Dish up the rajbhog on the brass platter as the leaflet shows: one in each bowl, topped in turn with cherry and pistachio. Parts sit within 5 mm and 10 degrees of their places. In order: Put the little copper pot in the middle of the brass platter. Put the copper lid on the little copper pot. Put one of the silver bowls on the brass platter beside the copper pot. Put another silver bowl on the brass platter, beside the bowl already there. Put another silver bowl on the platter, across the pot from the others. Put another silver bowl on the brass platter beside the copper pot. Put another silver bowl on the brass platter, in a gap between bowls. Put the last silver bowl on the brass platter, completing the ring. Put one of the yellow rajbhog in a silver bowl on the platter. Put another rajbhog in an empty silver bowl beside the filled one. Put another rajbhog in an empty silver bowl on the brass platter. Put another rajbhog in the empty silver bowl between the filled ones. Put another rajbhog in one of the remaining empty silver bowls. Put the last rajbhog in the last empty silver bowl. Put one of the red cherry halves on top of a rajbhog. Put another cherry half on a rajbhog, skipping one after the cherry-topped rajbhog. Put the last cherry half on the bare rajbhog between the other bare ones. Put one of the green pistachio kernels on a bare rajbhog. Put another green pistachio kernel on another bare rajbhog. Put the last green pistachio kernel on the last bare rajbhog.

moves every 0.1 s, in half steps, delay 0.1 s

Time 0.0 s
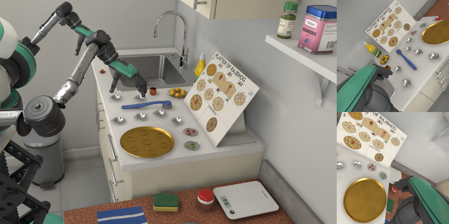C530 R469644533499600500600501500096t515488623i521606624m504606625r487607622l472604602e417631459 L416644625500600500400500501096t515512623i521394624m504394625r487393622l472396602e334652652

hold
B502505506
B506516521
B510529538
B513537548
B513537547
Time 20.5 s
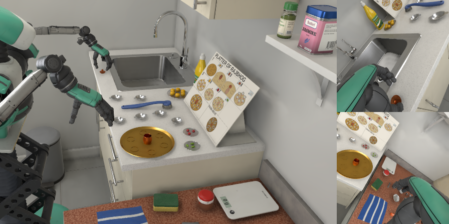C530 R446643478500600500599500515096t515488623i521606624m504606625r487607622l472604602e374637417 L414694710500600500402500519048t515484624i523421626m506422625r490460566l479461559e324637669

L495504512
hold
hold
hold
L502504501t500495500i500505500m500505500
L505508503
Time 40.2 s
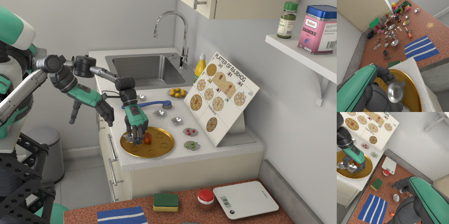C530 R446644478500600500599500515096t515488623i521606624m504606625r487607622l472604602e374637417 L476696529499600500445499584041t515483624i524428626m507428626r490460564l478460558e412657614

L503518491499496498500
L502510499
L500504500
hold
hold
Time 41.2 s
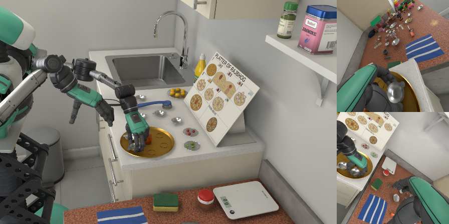C530 R446644478500600500599500515096t515488623i521606624m504606625r487607622l472604602e374637417 L477701526500600500443500582043t514485624i524427626m507427626r490460564l478460558e412659611

L500496500t500504500i500493500m500493500
L500484500t501509500i500489500m500489500r500500501l500500501e502486501
L501470502t501507500m500491499r500500502
L498456509t501503500
L498450521
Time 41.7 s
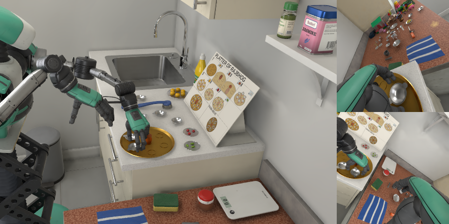C530 R446643478500600500599500515096t515488623i521606624m504606625r487607622l472604602e374637417 L478697526500600500443500582062t515493624i524415626m507415625r490460565l478460559e413656611

L500450550t500499500l501501501
L503460580
L503476601
L501490610e474498574
L501498610
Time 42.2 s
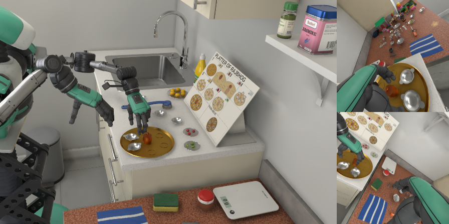C530 R446644478500600500599500515096t515488623i521606624m504606625r487607622l472604602e374637417 L478688543501600500443500582062t515492624i524415626m507415625r490460566l479461560e410654622

L501500610
L503500610
L503504610501502502500
L502516606
L502528599e464508542
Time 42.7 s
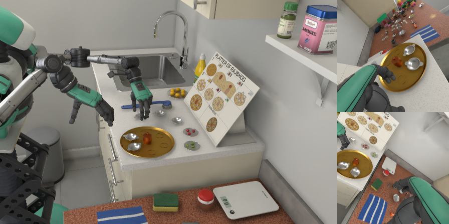C530 R446643478500600500599500515096t515488623i521606624m504606625r487607622l472604602e374637417 L479688572501600500444501583062t515492624i524415626m507415625r490460566l479461560e401655639

L501536579e470508532
L502538556e479510521
L501532531
L500522515
L500508506
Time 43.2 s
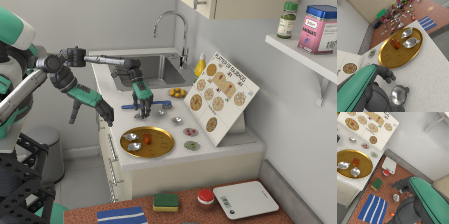C530 R446644478500600500599500515096t515488623i521606624m504606625r487607622l472604602e374637417 L479697587500600500444500583062t515492624i524415626m507415625r490460566l479461560e394658647

hold
hold
L499500498
hold
hold
hold
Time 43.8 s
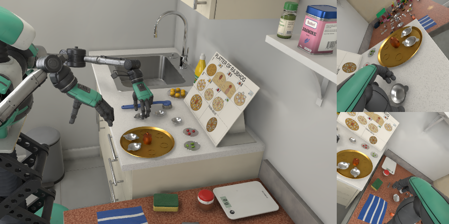C530 R446643478500600500599500515096t515488623i521606624m504606625r487607622l472604602e374637417 L479697588500600500444500583062t515492624i524415626m507415625r490460566l479461560e394658647

L499500498
hold
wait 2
L502510501t500494500i500504499m500505500
L503522503t500489500i500510499m500511500
L502522501t500489500i500511500m500511500
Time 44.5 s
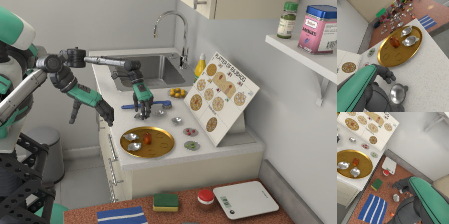C530 R446643478500600500599500515096t515488623i521606624m504606625r487607622l472604602e374637417 L479700588500600500444500583052t515486624i524420625m507420625r490460566l479461560e394659647

L500514500t500499500i500501500m499500500l500500499
Lt500502500i500501500m499500500l500499500
Lt500501500m500501500
Lt500499500r500500499l500500499
Lt500498500i500502500r499500500l500501500
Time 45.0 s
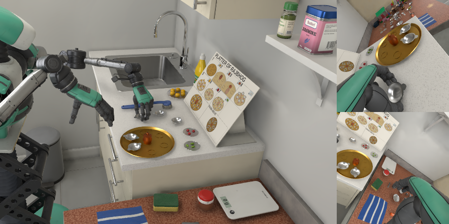C530 R446643478500600500599500515096t515488623i521606624m504606625r487607622l472604602e374637417 L479701588500600500444500583045t515484624i524424625m506424625r490460566l479460560e394660647

Li499500500
Lt500498500
L500492500r500499499l500499499
L502484499498498501500i500501500m500501500
L509472487498494501500
L518468470500490500500r500500499
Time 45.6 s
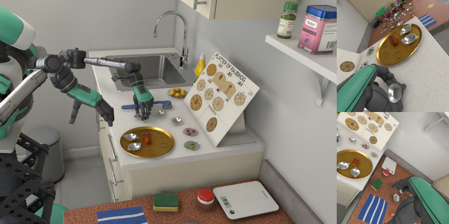C530 R446643478500600500599500515096t515488623i521606624m504606625r487607622l472604602e374637417 L479700588500600500444500583043t515483625i523424625m506425625r490459565l478461559e394660647

L535470444502486499500
L549480421502482499500t500498500
L560490405500480500500e556482423
L561496403500478500500m500501500e554480413
L560502405499478498500i500501500e547484407
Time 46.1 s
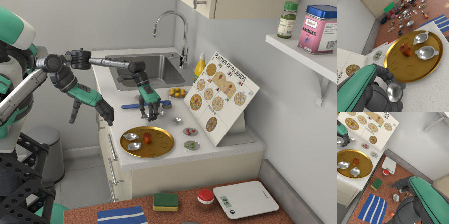C530 R446644478500600500599500515096t515488623i521606624m504606625r487607622l472604602e374637417 L489694573499600500433500575042t515482625i523425625m506425625r490460564l478460558e404656635

L555508411501480498500m500501500e539488405
L540520432501484498500e525496424
L528524454499488498500m500501500
L515522479i500501500
L507518494499496498500t500498500
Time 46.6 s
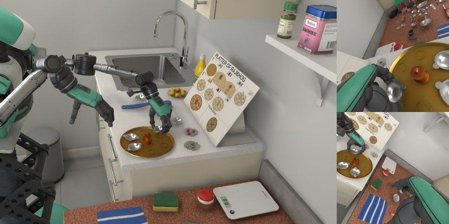C530 R446644478500600500599500515096t515488623i521606624m504606625r487607622l472604602e374637417 L501698553499600500423499563041t515482625i523426625m506426625r490460564l478460558e413654614

L501510502
hold
hold
hold
hold
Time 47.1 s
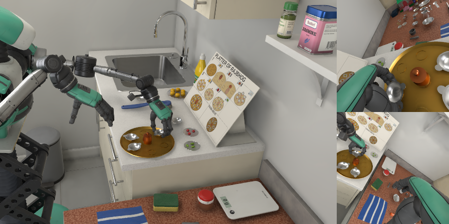C530 R446644478500600500599500515096t515488623i521606624m504606625r487607622l472604602e374637417 L502700552500600500422500562040t515481625i523426625m506426625r490460564l478460558e413655613

hold
L501498502
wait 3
L496502499500506500500t500499500
L495506497500510500500t501500500
L496506499500508500500t500501500i500499500m500499500
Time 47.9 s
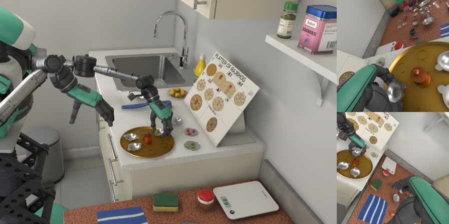C530 R446644478500600500599500515096t515488623i521606624m504606625r487607622l472604602e374637417 L502700552500600500423500564041t515482625i523426625m506426625r490460564l478460558e413655613

Lt500502500i500498500m500498500
L500498500t500503500i500497500m500497500
L500496500t500503500i500496500m500496500
L500484500t500505500i500494500m500494500r500500501l500500501
L498472501
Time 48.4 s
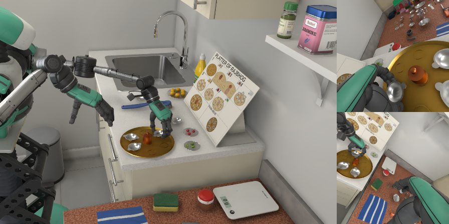C530 R446644478500600500599500515096t515488623i521606624m504606625r487607622l472604602e374637417 L501701552500600500425500566047t516484625i523423625m506423625r490460564l478460558e413655612

L498458501500498500500r500500501
L500450500500496500500r500500501
L502440501500494500500l501501500
L502436499
L502444501500496500500
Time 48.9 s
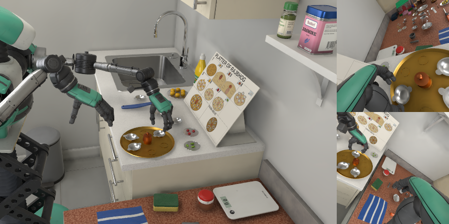C530 R446643478500600500599500515096t515488623i521606624m504606625r487607622l472604602e374637417 L501690552500600500423500564055t515488625i523418625m506418625r490460566l478461559e414651613

L502462501
L501480502
hold
hold
hold
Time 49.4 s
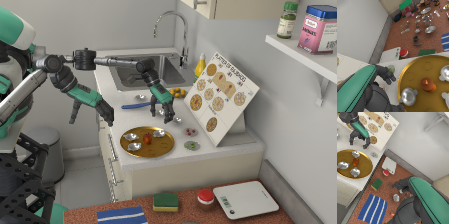C530 R446644478500600500599500515096t515488623i521606624m504606625r487607622l472604602e374637417 L502682553500600500422500563055t515488625i523418625m506418625r490460566l479461559e414647612

B501500496
B506501485
B512501470
B517502454
B522502442
B526502432
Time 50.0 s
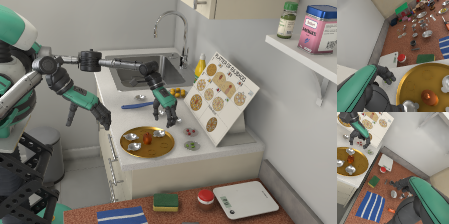C530 R445643471500600500600500507096t515488623i521606624m504606625r487607622l472604602e368637416 L506681541500600499427500568055t515488625i523418625m506418625r490460566l479461559e423647607

B528501427
B527501426
B526501430
B523502437
B520502449
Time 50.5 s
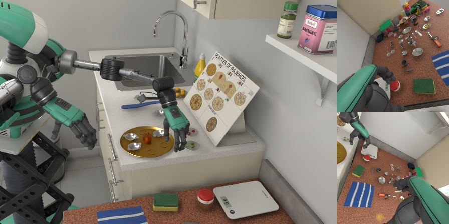C530 R438644449500600500598500483096t515488623i521606624m504606625r487607622l472604602e350637415 L514682502499600500446500584055t515488625i523418625m506418625r490460566l479461559e450647586

B514501464
B508501480
hold
hold
hold
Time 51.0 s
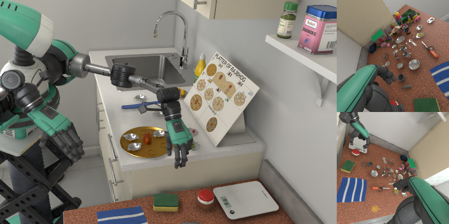C530 R433644440500600500596500472096t515488623i521606624m504606625r487607622l472604602e341637416 L515682484499600500456500590055t515488625i523418625m506418625r490460566l479461559e461647575

hold
hold
L498502515t500503500i500497500m500497500
L496504535
L493506562m500497500
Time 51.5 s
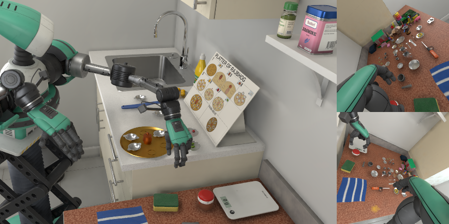C530 R433644440500600500596500472096t515488623i521606624m504606625r487607622l472604602e342637416 L515682484500600500456500590057t515489625i523417625m506417625r490460566l479461559e461647576

L489510583
L488512600500502500500
L486514608
L487514612501502502500e486514608
L485514613e479508604
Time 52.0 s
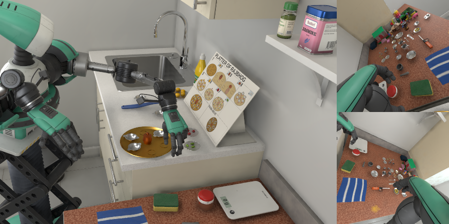C530 R433644440500600500596500472096t515488623i521606624m504606625r487607622l472604602e341637416 L512684506501600500457501590061t515491625i523415625m506415625r490460566l479461559e462653599

L485514613e471508600
L485514613501502502500e466508596
L487516612e462502590
L487516612
L487512610501502502500
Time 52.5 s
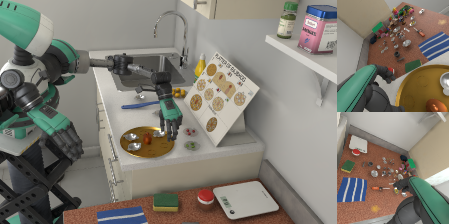C530 R433644440500600500596500472096t515488623i521606624m504606625r487607622l472604602e341637416 L509688534501600500457501591061t515491625i523415625m506415625r490460566l479461559e454655625

L487514612
L485514613501502502500
L487514612501502502500
L487514610
L487514610501502502500
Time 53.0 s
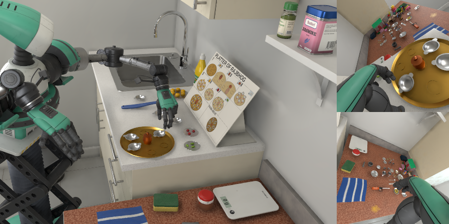C530 R433643440500600500596500472096t515488623i521606624m504606625r487607622l472604602e341637416 L505692566501600500459501591061t515491625i523415625m506415625r490460566l479461559e437652649

L487516610
L488516606
L489518589
L493516569
L495514545501502502500
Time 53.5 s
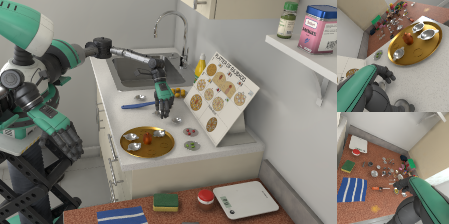C530 R433643441500600500596500472096t515488623i521606624m504606625r487607622l472604602e341637416 L502696589501600500459500591061t515491625i523415625m506415625r490460566l479461559e425647657

L497508526
L499504511
hold
hold
hold
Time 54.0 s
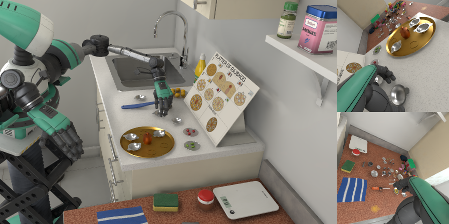C530 R433643440500600500596500472096t515488623i521606624m504606625r487607622l472604602e342637416 L501698596500600500460500592061t515491625i523415625m506415625r490460566l479461559e422645659

hold
hold
L499500498
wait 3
L501508502t500495500i500506500m500506500
L500518506t500490500i500511500m500511500
L500520506t500489500i500511500m500511500
L501512502t500500499i500501500m500501500
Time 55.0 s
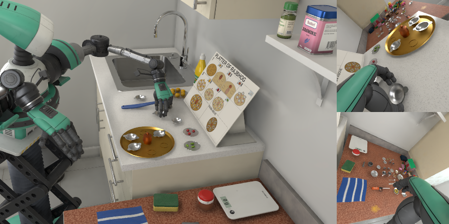C530 R433644440500600500596500472096t515488623i521606624m504606625r487607622l472604602e342637416 L501700597500600500460500592046t515484625i524423625m506423626r490460566l479461559e422646659

L500506500t500501500i500499500m500499500r500500499
Lt500499500i500501500m500501500l500500499
Lr500500499
Lr500500501l500500501
Lt500498500r500500501l500500501
Lr500499500
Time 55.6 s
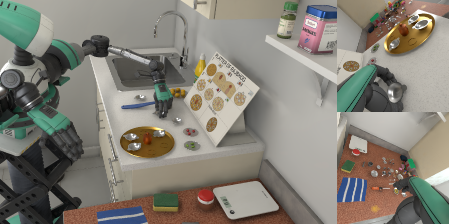C530 R433643440500600500596500472096t515488623i521606624m504606625r487607622l472604602e342637416 L501701597500600500460500592042t515482625i524425625m506425626r490460566l478461560e422646659

Lt500498500m500501500r500500499l500500499
Li500501500
Lr500500499
L500498500
L500492500
L501484496500502500500
L500474485500506500500
L503468468500510500500
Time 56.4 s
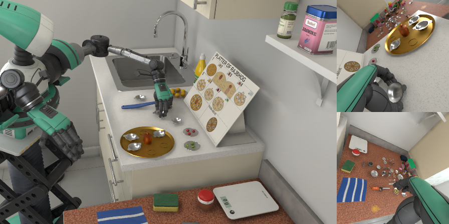C530 R433643440500600500596500472096t515488623i521606624m504606625r487607622l472604602e342637416 L501700596500600500460500592042t515482625i524425626m506426626r490460565l478461559e422646659

L507470438500514500500
L509480412500518500500i500501500
L511490397500522500500
L510494393500522500500
L510498393500522500500t500498499
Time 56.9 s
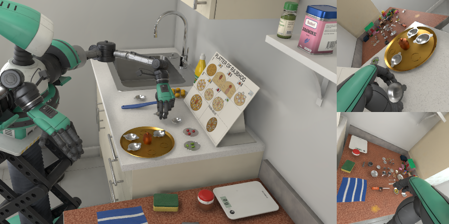C530 R433643440500600500596500472096t515488623i521606624m504606625r487607622l472604602e342637416 L503694577500600500475500597042t515482625i524425626m506426626r490460565l478461559e436654649

L510498393499524498500
L510498393499524498500e561516425
L510500393501522498500e558510422
L509500397501520498500e553508418
L508504406500520500500e543510420
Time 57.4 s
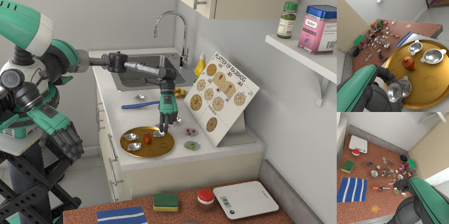C530 R433643440500600500596500472096t515488623i521606624m504606625r487607622l472604602e341637416 L506694552500600500493500600040t515481624i524426626m506426626r490460565l478461559e449658633

L507504425498516499500
L503510447500512500500
L502508470499506498500
L502508485499504498500
hold
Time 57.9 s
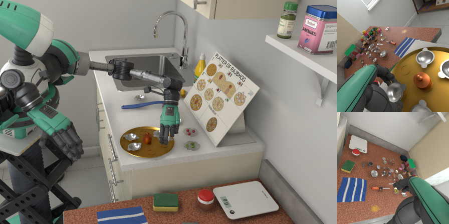C530 R433644440500600500596500472096t515488623i521606624m504606625r487607622l472604602e341637416 L507696534500600501506499600040t515481624i524426626m506426626r490460565l478461559e456660618

hold
hold
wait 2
L499500502
hold
hold
